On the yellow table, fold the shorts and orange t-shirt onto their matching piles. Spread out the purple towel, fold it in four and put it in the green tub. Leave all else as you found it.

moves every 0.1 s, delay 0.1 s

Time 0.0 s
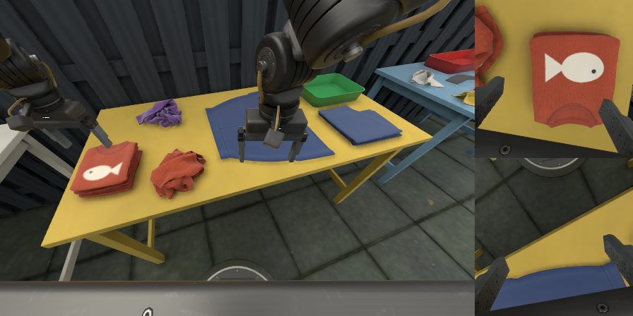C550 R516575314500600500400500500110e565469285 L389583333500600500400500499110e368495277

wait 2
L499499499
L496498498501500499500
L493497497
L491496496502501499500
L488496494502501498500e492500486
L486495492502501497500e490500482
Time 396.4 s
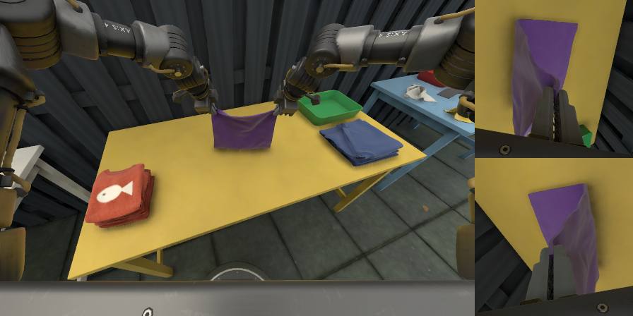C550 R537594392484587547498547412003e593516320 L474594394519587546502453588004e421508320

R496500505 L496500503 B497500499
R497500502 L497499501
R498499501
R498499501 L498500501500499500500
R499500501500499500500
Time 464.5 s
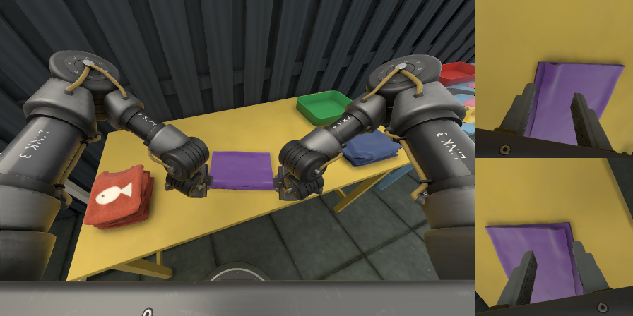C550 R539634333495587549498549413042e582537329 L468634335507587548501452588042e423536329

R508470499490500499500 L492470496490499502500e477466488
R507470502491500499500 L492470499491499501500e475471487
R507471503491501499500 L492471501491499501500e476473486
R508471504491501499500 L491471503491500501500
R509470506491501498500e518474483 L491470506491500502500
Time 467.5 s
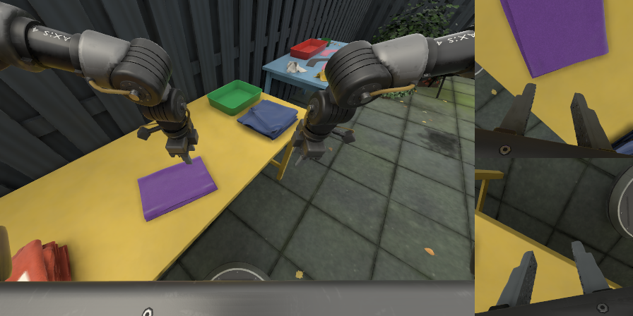C550 R549601337500598517498517402042e600510315 L459601339501599517501483599042e401508312

B505500417
B505500419
B505500420
B505500425
B504500428
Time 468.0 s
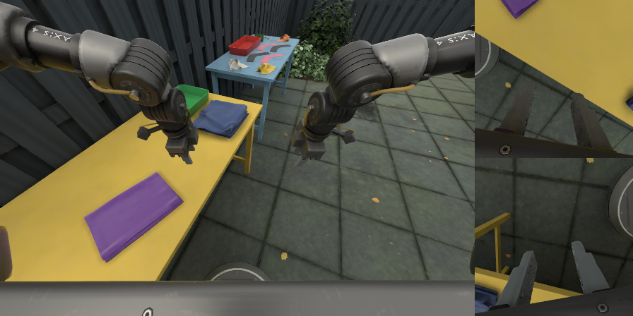C550 R549601337500598517498517402042e601510315 L459601339501599517501483599042e401508313

B504500434
B504500439
L499500499 B503500447
B503500454
R498499500 B503500461
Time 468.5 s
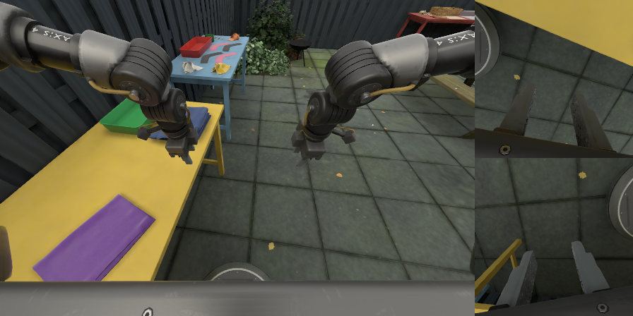C550 R549602337500598517498517402042e601510314 L459601339501599517501483599042e402508314

B502500470
L499500500 B501500478
B501500487
L498499499
R498500500 B504500499
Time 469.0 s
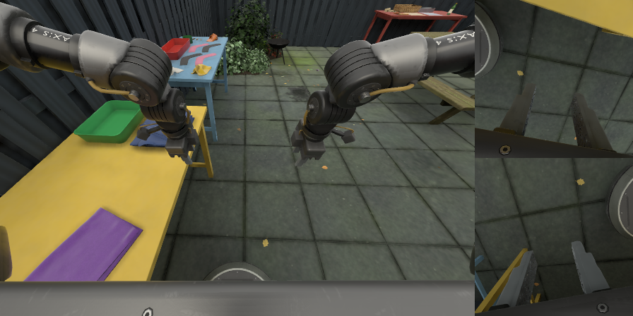C550 R548601337500598517498517402042e603509313 L458601339501599517501483599042e403508315

B512500501
B520500500
B528500499
B535500499
B542500499
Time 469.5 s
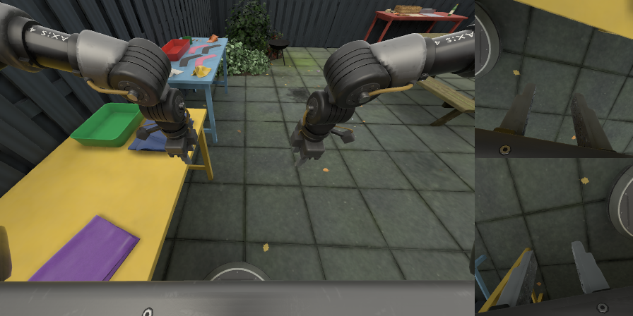C549 R548601338500598518498518402042e603510311 L458601339501599517501483599042e403508314

B548500499
B554500499
L500501501 B560500499
B564500499
B567500500
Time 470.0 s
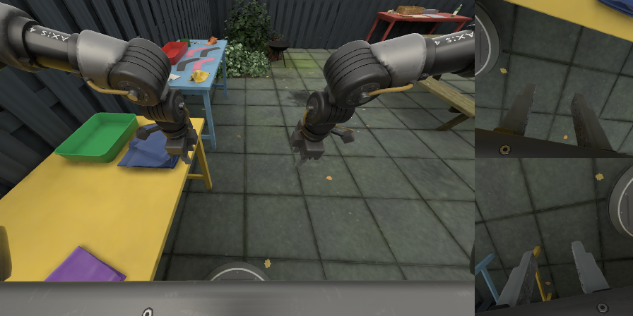C549 R548601338500598518498518402042e603510310 L458601339501599517501483599042e403508313

B570500500
B572500500
B571500500
B572500500
B570500500
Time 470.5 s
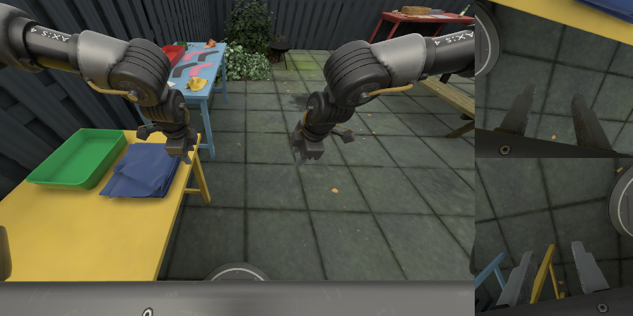C550 R548601337500598517498517402042e603509309 L458601339501599517501483599042e403508312

B568500499
B566500499
B562500500
B558500502
B554500501
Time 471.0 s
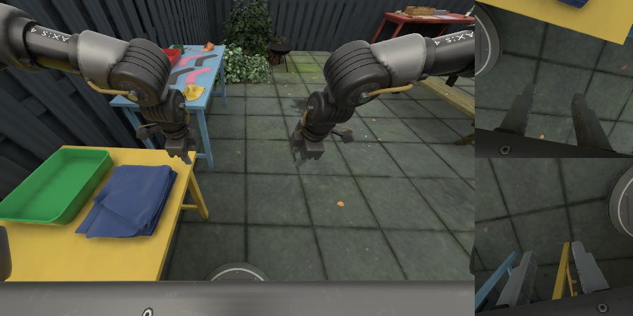C550 R548601337500598517498517402042e603509309 L458601339501599517501483599042e403508312

B546500499
B539500499
B532500499
B525500499
B517500500
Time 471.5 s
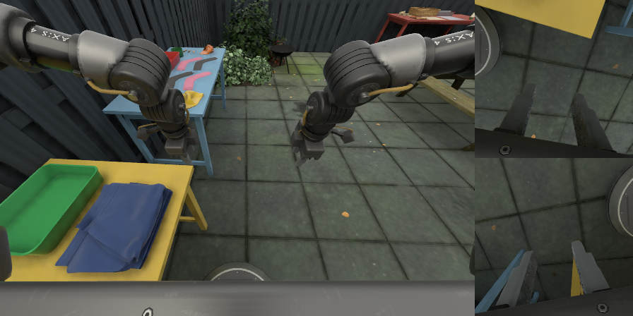C550 R548602337500599517498517402042e603509311 L458601339501599517501483599042e403508314

B509500501
B503500502
B500500505
B500500510
B501500515
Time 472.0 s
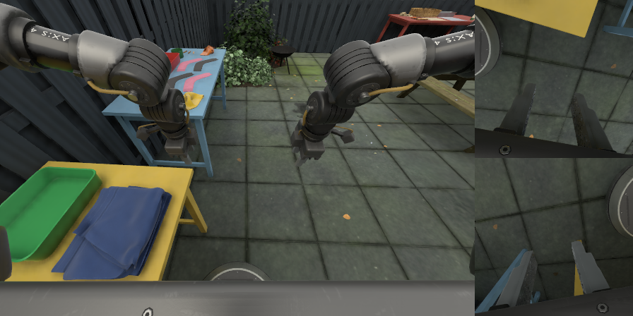C549 R548601337500598517498517402042e603510313 L458601339501599517501483599042e403508316

B502500520
B503500524
L499500500 B504500528
B504500533
B504500537
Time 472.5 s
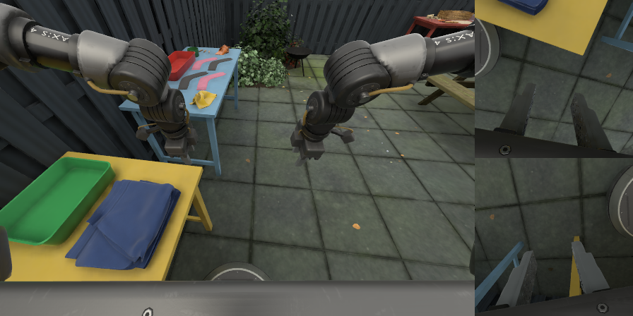C550 R548601337500598517498517402042e604510311 L458601339501599517501483599042e404508316

R499500500500499500500 L499500500 B504500542
B505500546
B506500550
B506500554
L499500500 B506500557
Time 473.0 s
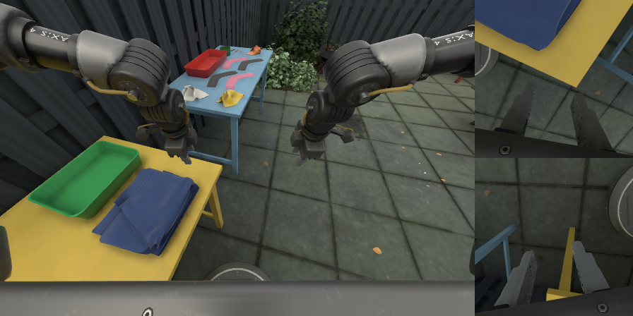C550 R548601337500598517499517402042e605510310 L458601339501599517501483599042e405508317

R499499500 B507500560
B508500564
B508500567
B508500571
L499500499 B508500573
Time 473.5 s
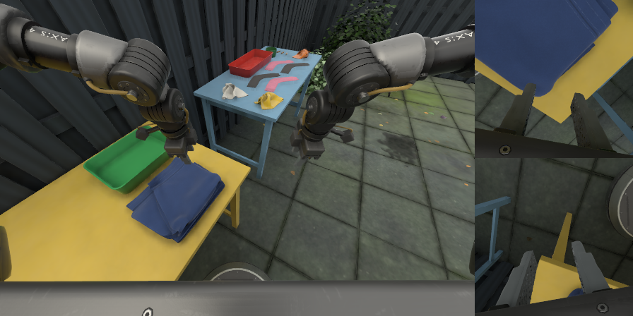C550 R548601338500598517499517402042e605509309 L458601339501599517501483599042e405508317

B509500576
B509500578
B509500580
B509501583
B510501585
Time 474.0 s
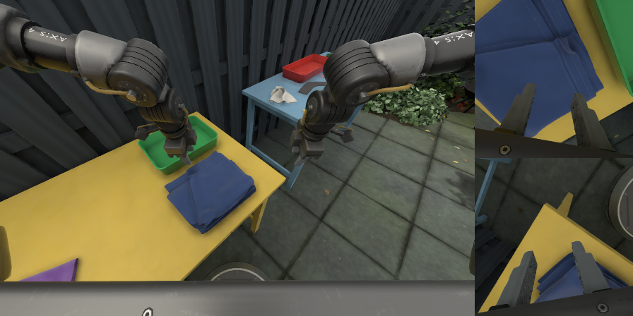C550 R548601338500598517499517402042e605509309 L458601339501599517501483599042e405508318

B510501585
B510501586
B510501588
B510501588
B511501590
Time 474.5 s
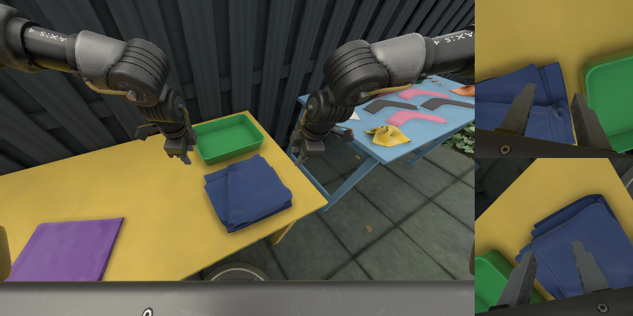C550 R548601338500599517499517402042e606509308 L458601339501599517501483599042e406508318

R499500500 B511501589
B510501587
B510501587
B510501588
B510501586
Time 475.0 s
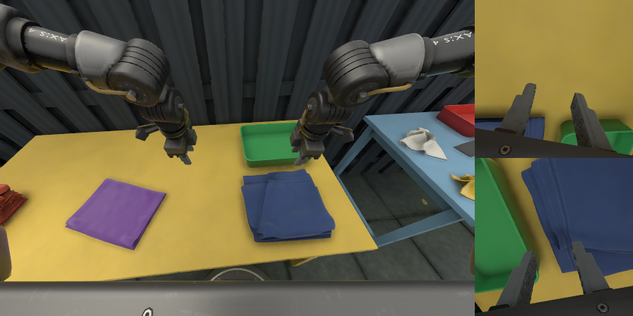C550 R548602338500598517499517402042e605510309 L458601339501599517501483599042e405508318

B509501584
B509501583
B509501580
B509501578
B509501577
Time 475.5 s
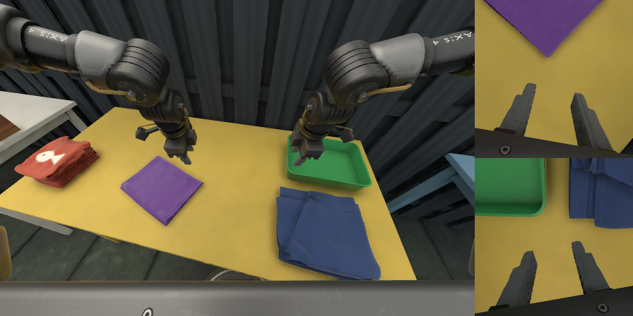C550 R548601338500598517499517402042e605510309 L458601339501599517501483599042e405508318

B509501574
B509501572
B508501569
B507501564
B507501561
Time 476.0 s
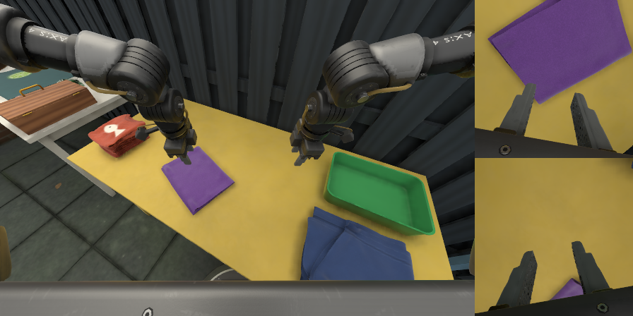C550 R548602338500599517499517401042e605510310 L458601338501599517501483599042e405508317

R501499499 L501499499 B507501558
B506501555
B505501550
R501500499 B505501547
B505501543
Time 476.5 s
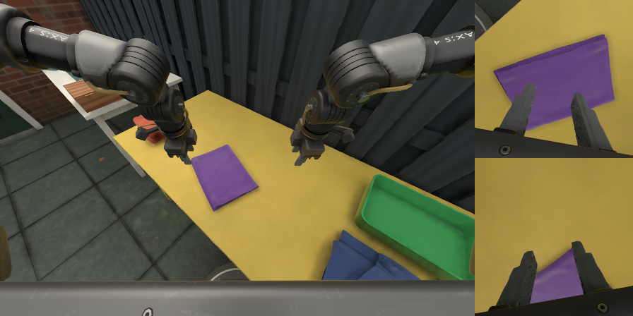C550 R548601338500599517499517402042e604509310 L458601338501599517501483599042e404508317

B504500538
L501500501 B504500534
B503500529
B503500526
B502500520
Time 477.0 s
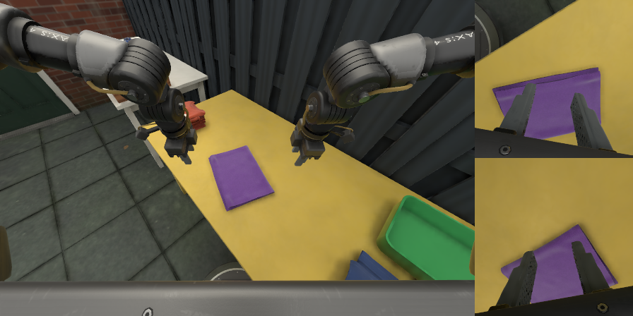C550 R548601338500598517499517402042e604510311 L458601339501599517501483599042e404508316

B502500515
R501500499 L501500500 B501500511
B501500507
hold
hold
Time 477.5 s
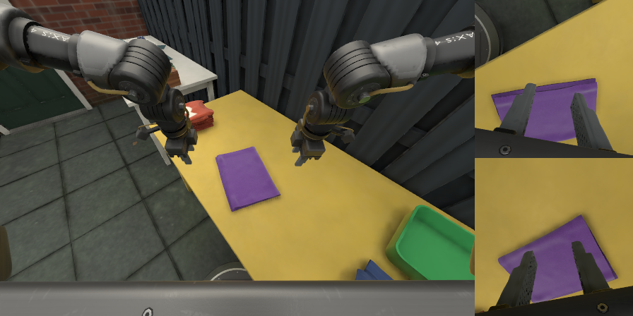C550 R548601337500598517499517402042e603510312 L458601339501599517501483599042e403508316

hold
B502500504
B508500517
B516500532
R497501503 B519501537
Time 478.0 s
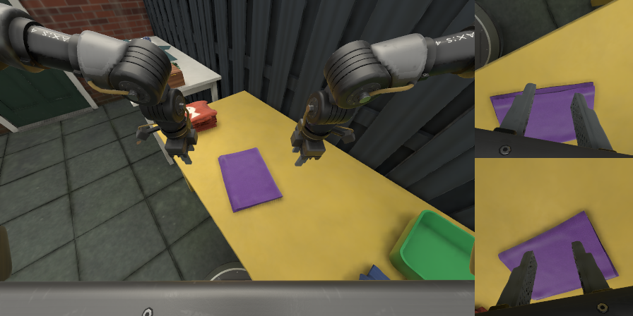C549 R548601338500598518499518402042e604510311 L458601339500598517501483598042e404509317

L497502503 B515500530
B508500514
R503498495
hold
L503498498
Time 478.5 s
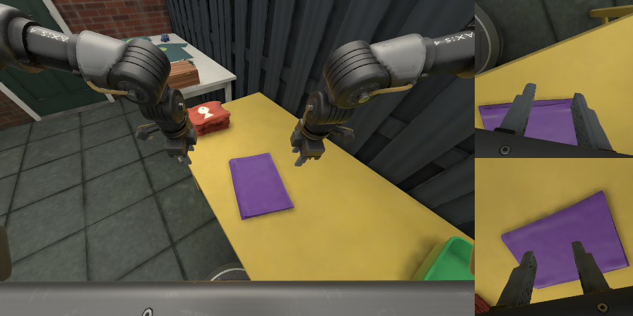C550 R548601337500599517499517402042e603510313 L458601339501599517501483599042e403509316

hold
hold
R499500501
hold
hold
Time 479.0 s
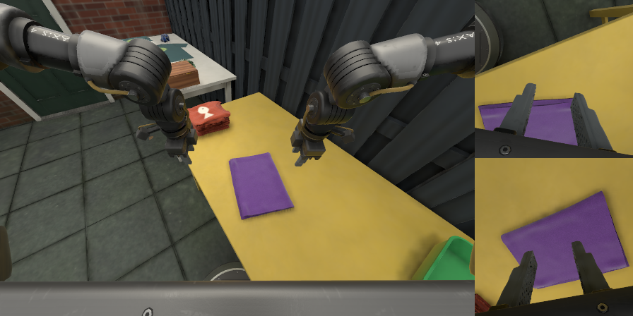C550 R548601337500599517499517402042e603510312 L458601339501599517501483599042e403508315

hold
hold
R498501504500499500500 L504501504500499500500
R497501507500498500500 L511501506500498500500
R496503512499497501500 L519503511499497499500
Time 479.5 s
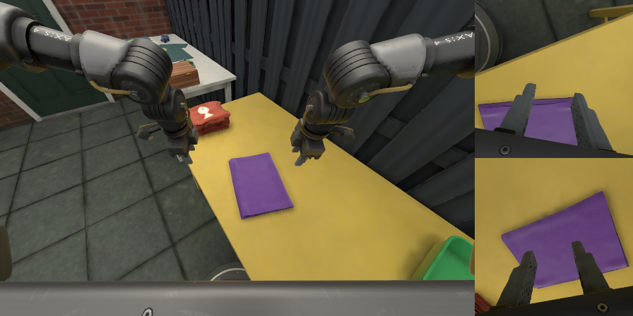C550 R548602338500598517500517402042e603510313 L459601340501599517500483599042e404508316

R495505517499496501500 L525505515499496499500
R493507522499495501500 L530507519499495499500
R492509525499494501500 L533509521499495499500
R492511525498494501500 L534511522498494498500
R492512525497494501500 L534513522498494498500
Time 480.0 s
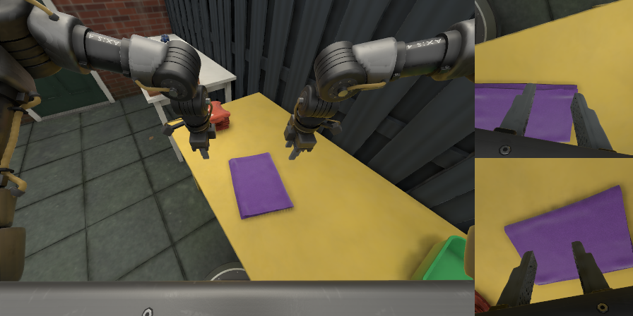C550 R545605348497599515507515401042e600513316 L472604348501599515493485599042e416512321

R492514524497494501500 L532514520498495498500e535513509
R492515524497494501500 L530515519498495499500
R493516523497495501500 L528516518497495498500
R493517523497496501500 L526517517497496498500
R493518522497497500500e480512511 L523519515497497498500
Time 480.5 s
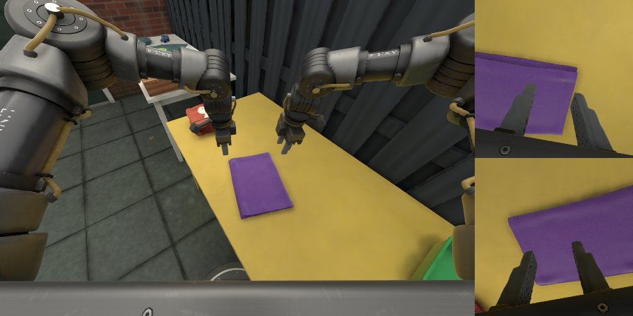C550 R541612359494599509516509402042e594520321 L487612358502599510483491598042e432519326

R493520522497497500500e478513511 L521520514497497499500
R493520521497497500500 L518520512497497499500
R494521520496498500500 L516521511497498498500
R495520519496499499500 L513521509496499498500
R495522519496499499500 L510522508496499499500
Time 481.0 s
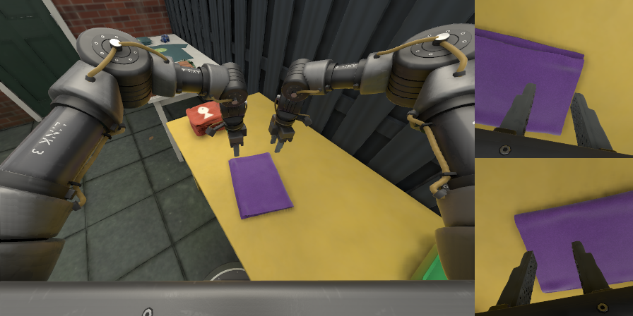C550 R538622370494600502521503402042e583528327 L497622364504600504479497598042e445529328

R495523518496499499500 L507524508496499499500
R496525517496500499500 L505525510496499499500
R496526516496500499500 L501527513495500499500
R497529515495500498500 L498528515495500499500
R497528513495500498500 L495528515495500499500
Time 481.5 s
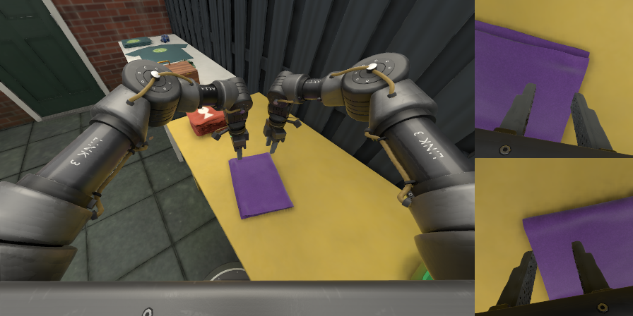C550 R536634378496600494522495403042e568539331 L499634369506600496478506597042e454541328

R497526511495500499500 L494525513495500499500
R498520508497500499500 L495519510496500499500
R499513505498500499500e474525496 L497513507498500499500
R500506503e484516497
L499503501
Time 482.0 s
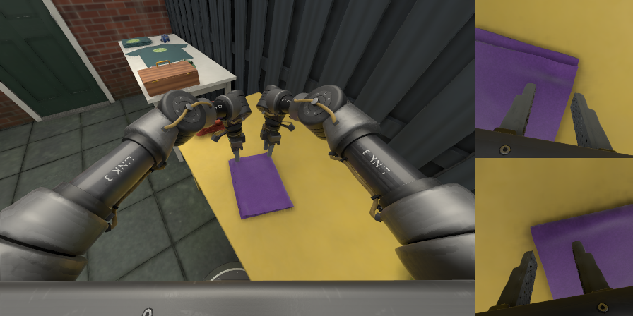C550 R535644382498599487522488403042e551554331 L497644374508599489478513597042e464554326

L500500500
hold
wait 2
L500500500
R499502500 L500502501
R499504501 L500504502
